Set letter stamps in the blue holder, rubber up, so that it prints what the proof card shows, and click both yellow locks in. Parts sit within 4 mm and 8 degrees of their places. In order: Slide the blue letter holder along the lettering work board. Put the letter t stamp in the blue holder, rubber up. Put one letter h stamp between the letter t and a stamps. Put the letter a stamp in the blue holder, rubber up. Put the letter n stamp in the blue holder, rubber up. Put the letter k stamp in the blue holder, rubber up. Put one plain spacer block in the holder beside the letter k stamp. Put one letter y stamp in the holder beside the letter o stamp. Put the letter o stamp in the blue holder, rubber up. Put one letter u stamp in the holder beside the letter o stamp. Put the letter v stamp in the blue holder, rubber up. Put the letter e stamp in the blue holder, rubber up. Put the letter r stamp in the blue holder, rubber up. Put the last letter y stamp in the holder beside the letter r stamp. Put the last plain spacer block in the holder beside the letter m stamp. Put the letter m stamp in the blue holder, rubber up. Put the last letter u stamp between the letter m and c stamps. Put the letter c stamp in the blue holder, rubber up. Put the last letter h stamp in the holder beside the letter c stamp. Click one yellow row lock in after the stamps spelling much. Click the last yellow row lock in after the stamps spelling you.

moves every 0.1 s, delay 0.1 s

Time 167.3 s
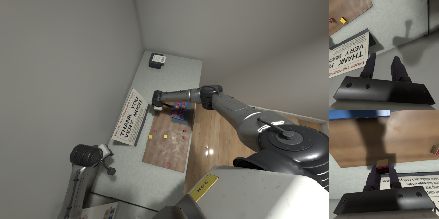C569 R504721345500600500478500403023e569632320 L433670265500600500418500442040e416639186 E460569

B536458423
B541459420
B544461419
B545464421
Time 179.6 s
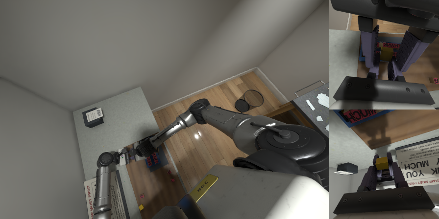C568 R454698255446583485526500403040e547641304 L457706255579558521525500403023e442653171 E460569

hold
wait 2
R500500500500500500460
hold
hold
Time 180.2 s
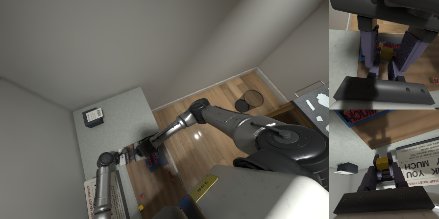C568 R455698255446583485526500403040e547641304 L457707255579558521525500403023e442653171 E460569

hold
hold
hold
hold
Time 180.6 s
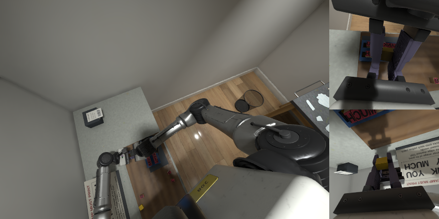C568 R455698255446583485526499403023e547641304 L457707255579558521526500403023e442653171 E460569

hold
hold
hold
L500500500500500500517
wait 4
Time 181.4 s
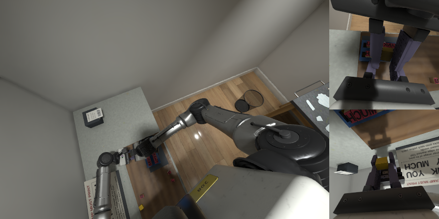C568 R455698255446583485526500403023e547641304 L457707255579558521526500403040e442653171 E460569

hold
L494495498
L483487495
L475487483497500510500
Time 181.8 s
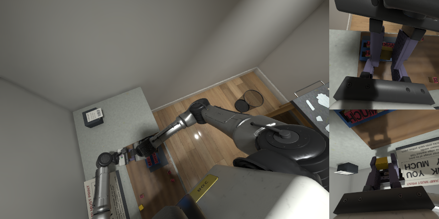C568 R455698255446583485526500403023e547641304 L452703254578559521526500403040e440653170 E460569

L476496464493500526500
L485507449489500539500
L492513444488500545500e487482450
R501502503499503498500 L495514448489500544500
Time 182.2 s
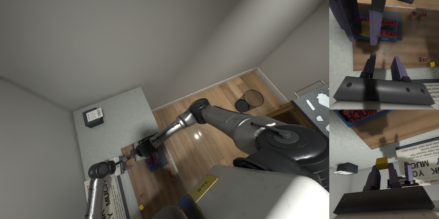C568 R455698255446583485525499403023e547641304 L446706233534594509526500403040e433646151 E460569

R501508510495513491500 L495511456491500538500
R503515518491524483500 L497507468493500529500
R504521526489535477500 L498504483496500516500
R505524532490544473500e487507483
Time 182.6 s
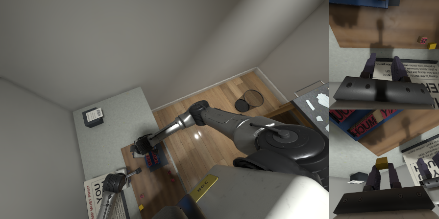C568 R451703263461592490493486401023e541643301 L441708222501600501526501404040e431644143 E460569

R506526533494548472500e482506480 L498500500
R506526533498549474500e477505478
R507527532502549476500e473504477
R506528529505545479500e470501477
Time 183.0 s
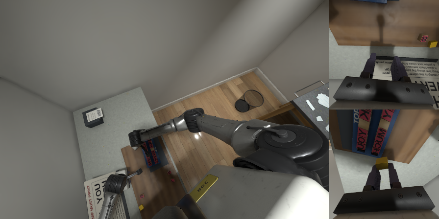C568 R459717278500600502420501440023e537646291 L445709222500600500526500403040e436644142 E460569

R504528523506535484500
R502525515506523490500
R501515507504511495500
hold
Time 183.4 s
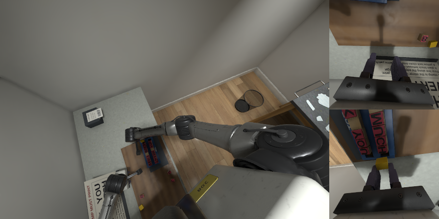C568 R460725283515599506408516465023e527645283 L445709222500600500526500403040e436644142 E460569

R500500501
hold
R500501500
R501506498499500500500
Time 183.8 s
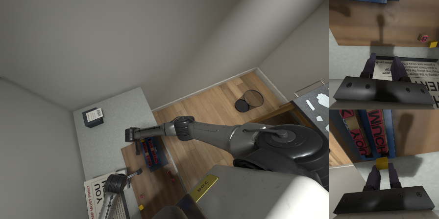C568 R460726283514599506408516465023e527645283 L445709222500600500526500403040e436644142 E460569

R502510497
R502512496499500500500
R500510497
R500507498
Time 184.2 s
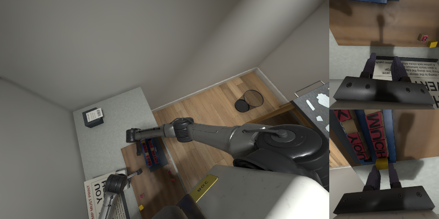C568 R460730281515599505408515465023e525645281 L445709222500600500526500403040e436644142 E460569

R500504500
R499503500
R498503500499500501500
R498503500498500504500
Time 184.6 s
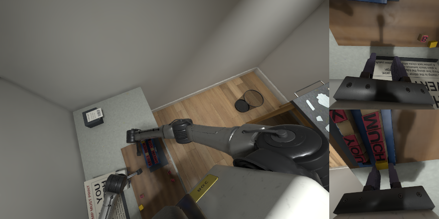C568 R460731281514599504407515465023e524645280 L445709222500600500526500403040e436644142 E460569

R501504500497500508500
R501505501496500510500
R501504501497500509500
R501502501498500506500
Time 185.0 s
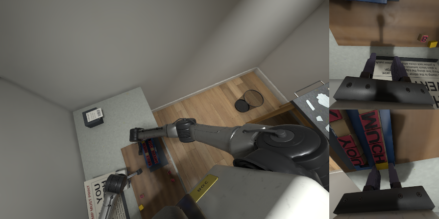C568 R460733282501600500406501465023e530647282 L445709222500600500526500403040e436644142 E460569

hold
hold
hold
hold
hold
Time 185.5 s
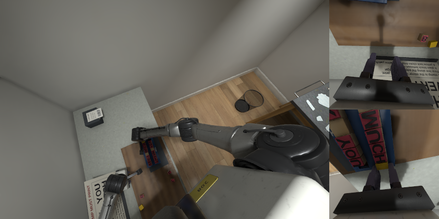C568 R460733282500600499406499465023e532648282 L445709222500600500526500403040e436644142 E460569

R501501499
hold
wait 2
R500503500
R500506500
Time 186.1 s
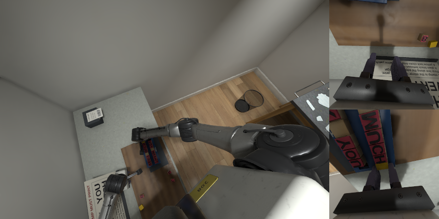C568 R460734281500600499406499465023e532648282 L445709222500600500526500403040e436644142 E460569

R500507500
R501510500
R501512500
R501514500
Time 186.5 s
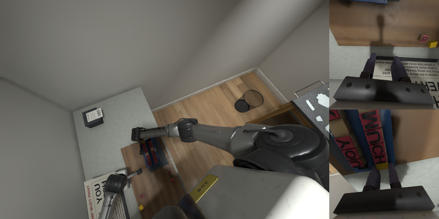C568 R460734281501600497407500464023e531648281 L445709222500600501526500403040e436644142 E460569

hold
hold
R501510500
R501507500
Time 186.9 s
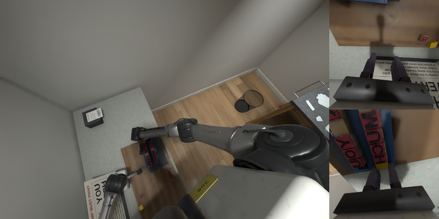C568 R460734281501600497407500464023e531648281 L445709222500600501526500403040e436644142 E460569

R501504500
R501502500
R501501500
hold
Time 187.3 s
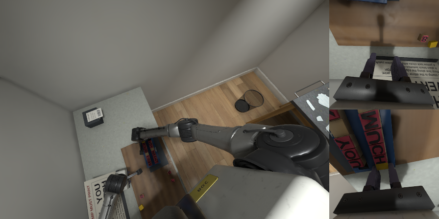C568 R455734282500600499407500464023e527648283 L441708222500600500526500403040e431644143 E460569

hold
R500501500500500500509
R500500500
R500498500
R500496500
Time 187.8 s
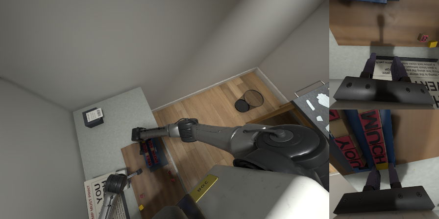C568 R460733281500600499406500465023e532648282 L445709222500600500526500403040e436644142 E460569

hold
R500499500
hold
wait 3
R500486500500500500490e507499510
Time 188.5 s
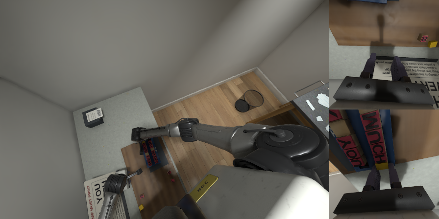C568 R460733281500600499406500465023e532648282 L445709222500600500526500403040e436644142 E460569

R502472501500502499500
R511465505495514494500
R520468508490528487500 L501500502
R528476511489539481500 L504498512501503500500
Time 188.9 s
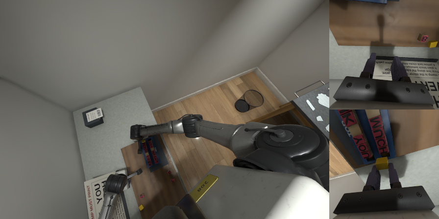C568 R461719285510599489401509490023e534648289 L441708223500600501526500403040e432644143 E460569

R532483512489545476500 L508494526502507499500
R532487513490547474500e505500502 L512490540504511498500
R528488512491547475500e505500502 L515487551506514498500
R522488510491546478500 L517486555507516498500
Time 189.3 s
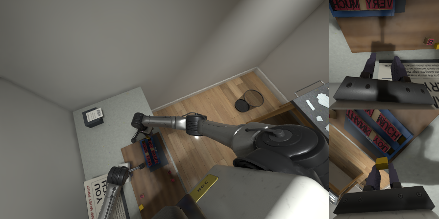C568 R473713290527588461425545549023e537648290 L446704241503600507509507401040e432648155 E460569

R516488506489546483500 L518485556507516498500e499508546
R508488504486545489500 L518486555507515499500e499506548
R502489503483543494500 L517485556507515499500
R497489502480540497500 L518485556507515499500
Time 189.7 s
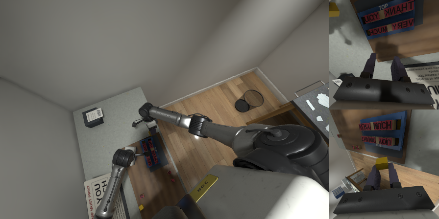C568 R481709291508575435469564570023e548651285 L457699261507599515489515402040e436651174 E460569

R493488500477538498500 L517485556508515500500
R492487500473535498500 L517486555508515500500
R493488500470531497500 L516486553507515500500
R495490501472524496500 L513488544506512501500
